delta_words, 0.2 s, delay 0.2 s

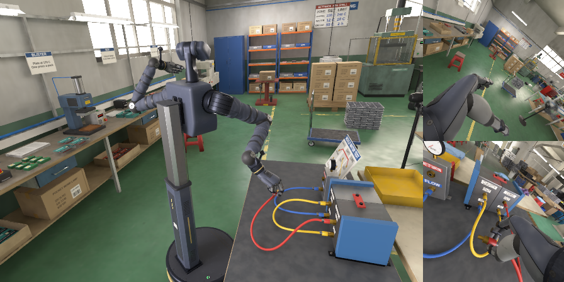R 271 710 991, 17 98 4, 77 -11 -62, 13, tips 15 35 123, 23 62 124, 7 63 125, -10 43 56, -22 42 51. L -220 155 1771, 94 31 18, 20 -4 -98, 96, tips 15 12 123, 21 -106 124, 4 -106 125, -13 -107 122, -28 -104 102. Base. Camera 867, -2 38 92, 100 6 0

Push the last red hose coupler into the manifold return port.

R right 66 up 8 away 58 tipaway 5 cw 17 close 12t504528488i498486495m499485494r500500500l500500500 L near 1 B500500500
